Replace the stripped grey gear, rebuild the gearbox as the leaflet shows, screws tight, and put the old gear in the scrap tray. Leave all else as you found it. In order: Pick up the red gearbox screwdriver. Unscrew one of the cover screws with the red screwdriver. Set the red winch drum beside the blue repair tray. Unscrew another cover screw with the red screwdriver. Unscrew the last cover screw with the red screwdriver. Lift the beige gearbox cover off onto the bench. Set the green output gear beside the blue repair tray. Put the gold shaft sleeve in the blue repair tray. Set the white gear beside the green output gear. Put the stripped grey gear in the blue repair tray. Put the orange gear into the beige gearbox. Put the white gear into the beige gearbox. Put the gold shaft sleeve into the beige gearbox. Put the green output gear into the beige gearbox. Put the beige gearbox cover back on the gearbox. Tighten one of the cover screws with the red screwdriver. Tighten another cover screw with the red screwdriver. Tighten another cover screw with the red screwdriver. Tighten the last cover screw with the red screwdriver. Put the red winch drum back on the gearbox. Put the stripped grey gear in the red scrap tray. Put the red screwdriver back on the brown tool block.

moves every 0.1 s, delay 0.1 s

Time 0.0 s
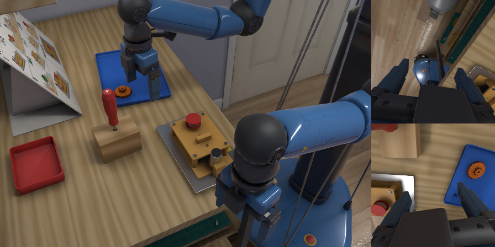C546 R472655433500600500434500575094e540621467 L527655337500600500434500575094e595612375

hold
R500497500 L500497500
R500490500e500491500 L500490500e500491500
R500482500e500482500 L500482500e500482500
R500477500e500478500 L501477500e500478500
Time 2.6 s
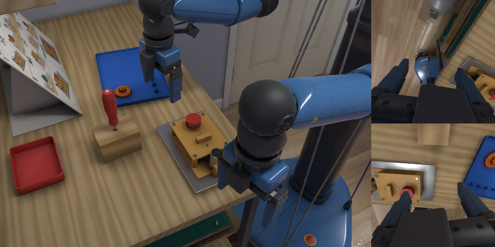C546 R485645422500600500434500575094e548607468 L527640337500600500434500575094e595597376

B500484500
B501473499
B501464499
B501456499
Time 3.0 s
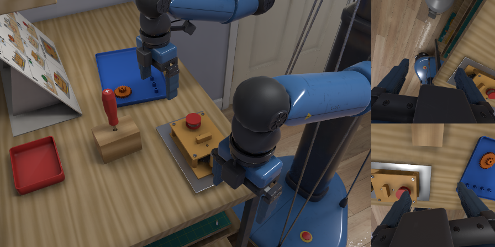C546 R482645425500600501434499575094e543607472 L524640340500600501434499575094e591597380

B501451499
B501448499
B500447499
B500448499
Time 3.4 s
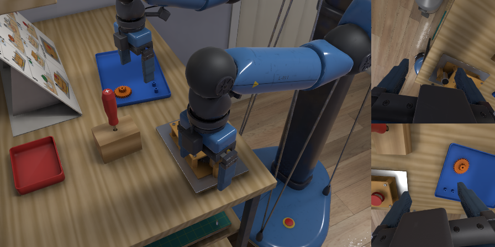C546 R466645443500600500434500575094e529607488 L508640358500600500434500575094e576597396

B501452499
B501459499
B501466499
B501476499
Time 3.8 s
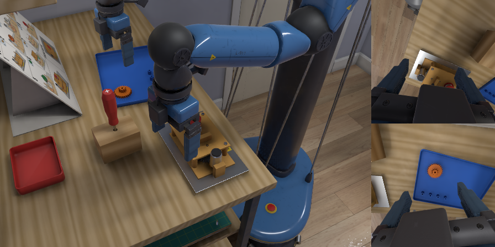C546 R452645460500600500434500575094e515607505 L493640374500600500434500575094e561597412

B500487500
hold
hold
hold
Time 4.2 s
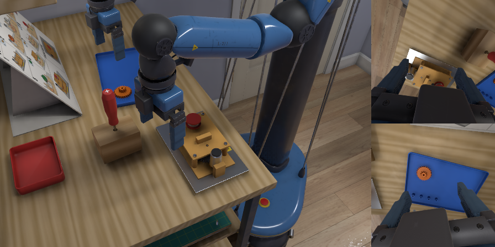C546 R447646465500600500434501576094e510607510 L488640380500600500434501575094e557597417

hold
hold
hold
hold
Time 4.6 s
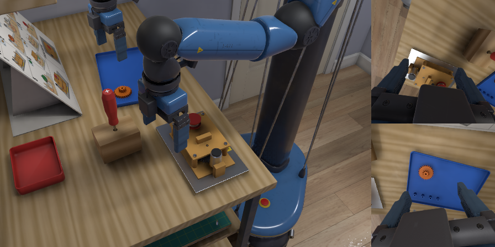C546 R448645464500600500434500576094e510607509 L489640379500600500434500575094e557597417

hold
hold
L493493508500506500462
L482486519500513500500
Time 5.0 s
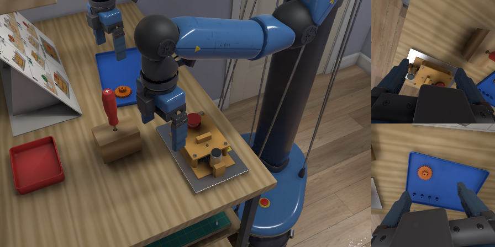C546 R448645464500600500434500576094e510607510 L489640379500600500434500575094e557597417

L473480529500517500500
L468477534500518500500
L467479532500515500500
L468483528500510500500
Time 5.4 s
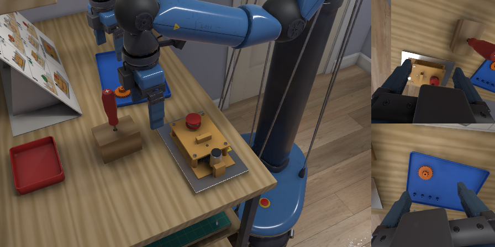C546 R448645464500600500434500576094e510607510 L478632390500600500454500589078e549593420

L468491524500503501500
L466499521501496501500
L470506516501492500500
L477508510500492500500
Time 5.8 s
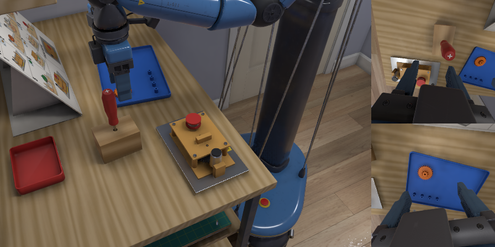C546 R448645464500600500434500576094e510607510 L463628401500600500459500591056e538586423

L488506505500495501500
hold
L500499500
hold
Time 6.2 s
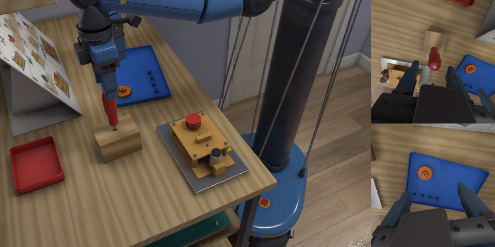C546 R447645464500600500434500576094e510607510 L456630404500600500453500588056e534582424

L501500500500500500500
hold
hold
hold
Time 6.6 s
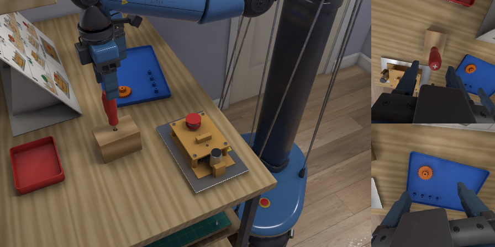C546 R448645464500600500434500576094e510607510 L457630404500600500452500588056e534582424

L500499500
hold
hold
hold
L499503500500499500500
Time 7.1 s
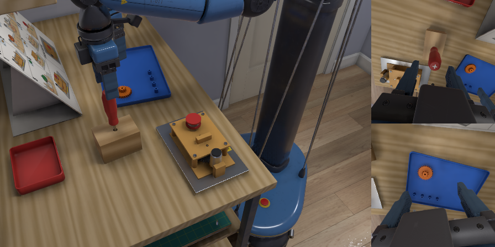C546 R448645464500600500434500576094e510607510 L456630404500600500453500588056e533582424

L498508501
L499522501
L500535501
L500539500
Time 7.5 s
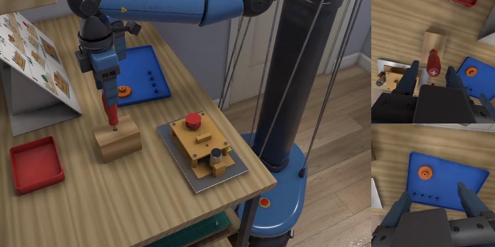C546 R448645464500600500434500576094e510607510 L456637405500600500452500588056e533582424

L500535500
L500524500
L501513500
L501505500
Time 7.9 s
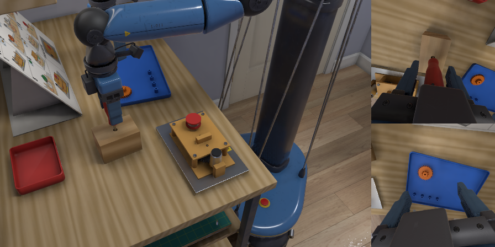C546 R448645464500600500434500576094e510607510 L456651405500600500452500588056e533582424

hold
L500500500
L500500500500500500460
L500499500500500500460
L500499500500500500460
hold
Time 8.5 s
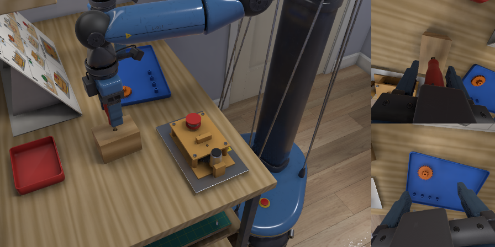C546 R448645464500600500434500576094e510607510 L456651405500600500452500588056e533582424

hold
L500500500500500500460
L500500500500500500470
hold
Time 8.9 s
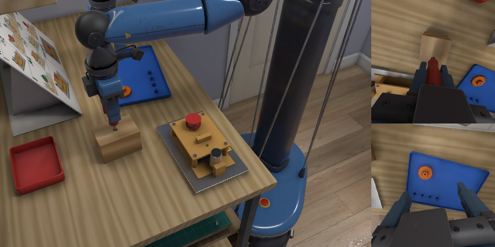C546 R448645464500600500434500576094e510607510 L456652405500600500452500588027e533582423

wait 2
L500488500
L500475500
L500468501
L500466501
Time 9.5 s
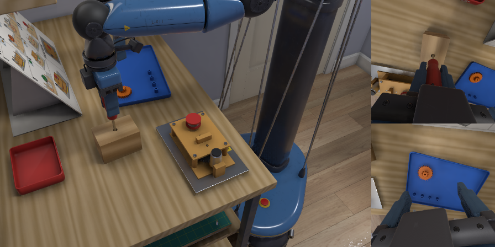C546 R447645464500600500434500576094e510607510 L456644404500600500452500588027e534582424

L501469500
L500475500
L500486500
hold
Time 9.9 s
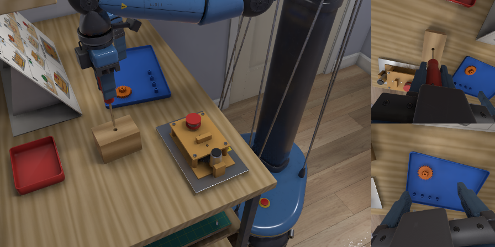C546 R448645464500600500434500576094e510607510 L456632405500600500452500588027e533582424

hold
B500500501
B497501510
B492502527
B487503543
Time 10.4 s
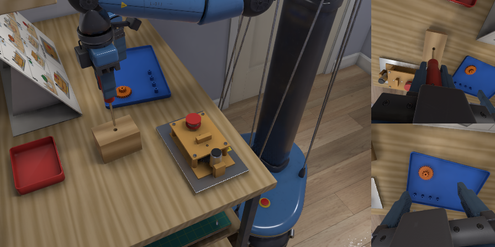C546 R448645463500600500434500575094e510607509 L457632403500600500451500587027e534582423

B484504553
B482505557
B483505553
B487504542
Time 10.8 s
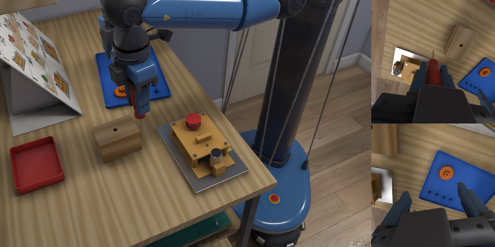C546 R461645447500600500423500564094e515607502 L479632389500600500438500578027e552582421

B493502526
B498500512
B501499515
B501499531
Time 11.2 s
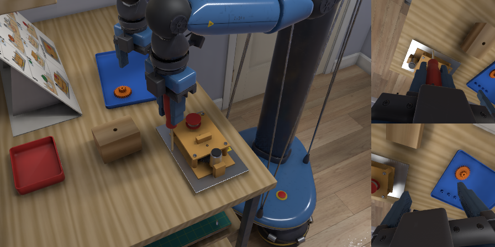C546 R470645439500600500417500556094e518607498 L493632383499600500431500572027e562582421

B501500547
B501500555
B501500557
B500500552
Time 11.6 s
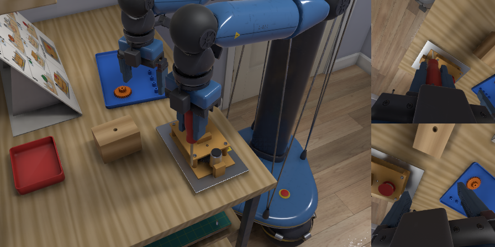C546 R477645423500600500411500545094e518607489 L507632371500600500422500563027e572582418

B500500541
B501499524
hold
hold
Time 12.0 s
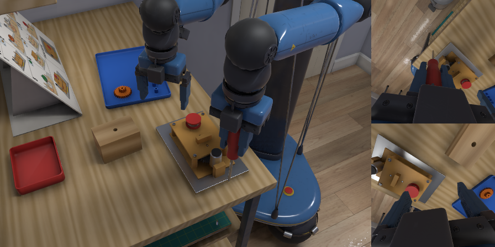C546 R488645410500600500406500534094e519607481 L524632362499600500415499553027e582582417

hold
hold
hold
R511504501500504500466
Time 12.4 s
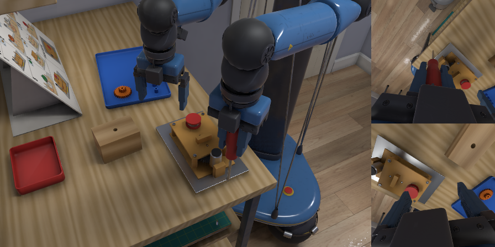C546 R487645410500600500406500534094e519607481 L523632363500600500415500553027e581582417

R522509501500508500500
R531513502500511500500
R536515502500513500500
R532513502500512500500
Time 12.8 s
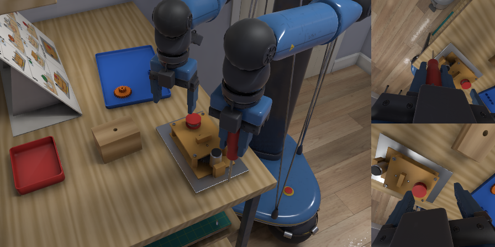C546 R496649411500600500410500544074e522608484 L523632362500600500415500553027e581582417

R522509501499508500500
R511504500
R503501500500501500500
hold
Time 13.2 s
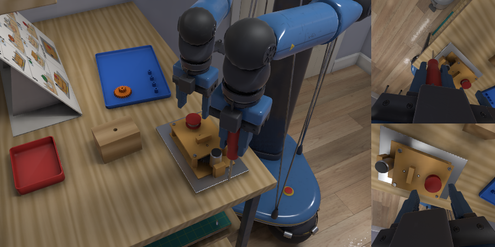C546 R506653411499600500416500555060e525608488 L524632363500600500415500553027e581582417

hold
hold
hold
R500506499
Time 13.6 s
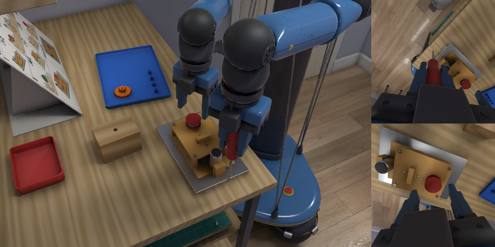C546 R506653411499600500417499555060e525608488 L523632363500600500415500553027e581582417

R499513499500500499500
R499519500
R499521500
R500517501
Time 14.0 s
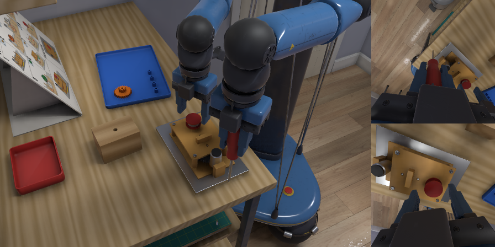C546 R505659411500600500417500555060e525608488 L524632363500600500415500553027e581582417

R501511501
R501506500
hold
hold
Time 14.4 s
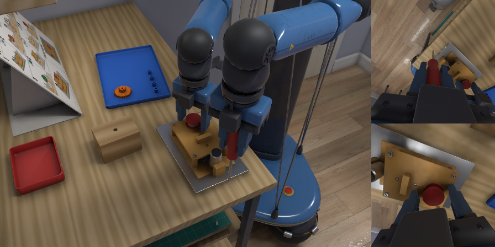C546 R505665411500600500417500555060e525608488 L523632363500600500415500553027e581582417

R500499501500500500460
R500499501500500500460
R500500500500500500460
R500500500
R500499500500500500460
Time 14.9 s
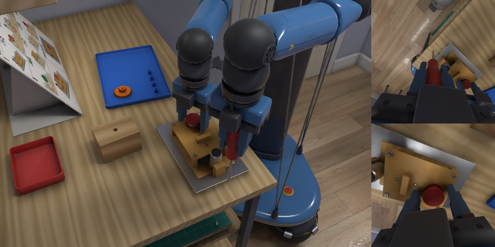C546 R505665411500600500417500555049e525608488 L523632363500600500415500553027e581582417

R500499500500500500460
R500500500500500500490
R500500501500500500490
R500499501500500500490
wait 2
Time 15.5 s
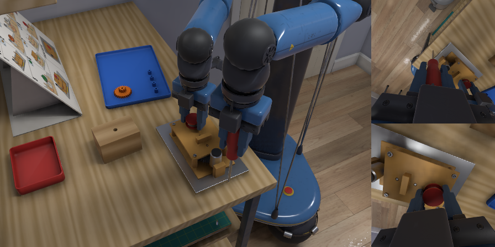C546 R505664411500600500417500555038e525608488 L523632363500600500415500553027e581582417

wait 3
R501497500
R501494500
R500492500
R500490500
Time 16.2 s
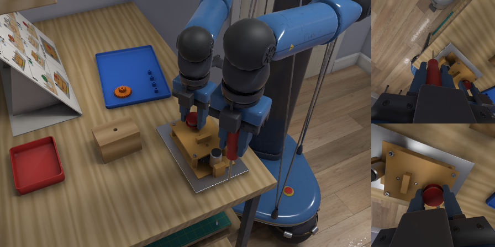C546 R505663411500600500417500555038e525608488 L523632363500600500415500553027e581582417

R500484501
R499479502
R494479508
R486484518
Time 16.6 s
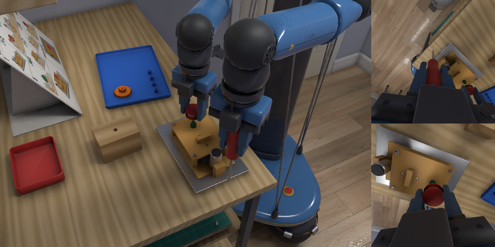C546 R505655412500600500417500555038e525608488 L524632363500600500415500553027e581582417

R475494533
R466504545
R463508551
R462508553500500501500
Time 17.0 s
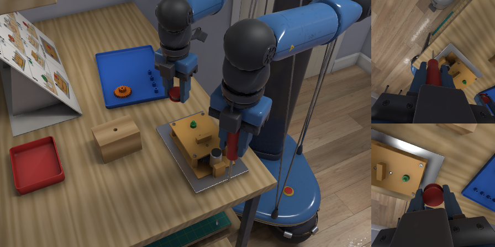C546 R493654427501600500417501555038e527609497 L523632362500600500415500553027e581582417

R461507553
R461507552
R460507551
R460508551
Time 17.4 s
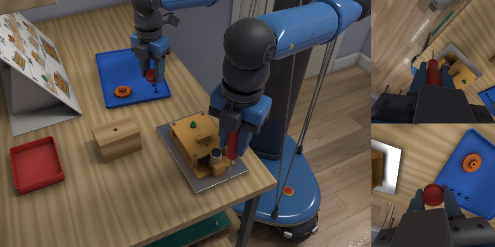C546 R475657451501600499417502555038e534608504 L524632363500600500415500553027e581582417

R462509553
R465509556
R471509559
R478509561
